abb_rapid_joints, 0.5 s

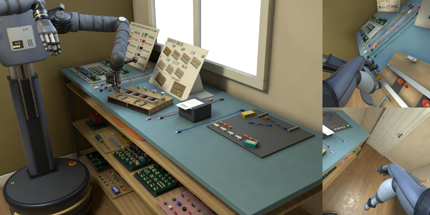R joints 113 8 -86 108 78 -96 99, 435 73 1168, 0 0 -100, 100 0 0, 96, tips 15 -12 123, 21 106 124, 4 106 125, -13 107 122, -28 104 102. L joints 57 76 -83 109 -88 102 28, 299 416 863, 0 0 -100, 100 -9 0, 25, tips 15 -27 124, 24 -67 125, 6 -67 125, -10 -41 65, -21 -39 58. Torso joints 725. Base. Camera 2042 -324 1544, -79 46 -40, 52 85 -5
T_ROB_R: MoveAbsJ [113.2,7.8,-85.7,108.2,77.7,-96.4,99.2], vmax, fine, tool0;
T_ROB_R: g_MoveTo 96.0;
T_ROB_R: Set_thumb [14.9,-12.1,123.1];
T_ROB_R: Set_index [21.1,105.7,124.2];
T_ROB_R: Set_middle [3.9,106.3,125.3];
T_ROB_R: Set_ring [-12.6,106.7,121.6];
T_ROB_R: Set_little [-28.2,104.4,102.2];
T_ROB_L: MoveAbsJ [57.0,76.1,-82.8,108.6,-88.1,101.7,28.5], vmax, fine, tool0;
T_ROB_L: g_MoveTo 25.3;
T_ROB_L: Set_thumb [15.1,-26.5,124.2];
T_ROB_L: Set_index [24.2,-66.9,125.0];
T_ROB_L: Set_middle [6.0,-66.7,125.3];
T_ROB_L: Set_ring [-9.6,-40.6,64.6];
T_ROB_L: Set_little [-21.0,-39.1,58.2];
Set_torso [725.2];
Set_base [0.0,0.0,0.0];

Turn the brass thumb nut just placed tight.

T_ROB_R: Set_thumb [14.9,-12.0,123.1];
T_ROB_L: MoveAbsJ [50.9,86.3,-79.2,101.9,-63.8,79.4,58.2], vmax, fine, tool0;
T_ROB_L: g_MoveTo 25.4;
T_ROB_L: Set_thumb [15.6,-26.4,124.2];
T_ROB_L: Set_index [24.2,-67.0,125.0];
T_ROB_L: Set_middle [6.0,-66.4,124.8];
T_ROB_L: Set_ring [-9.7,-40.4,65.2];
T_ROB_L: Set_little [-21.0,-39.1,59.7];
Set_base [0.1,0.0,0.0];
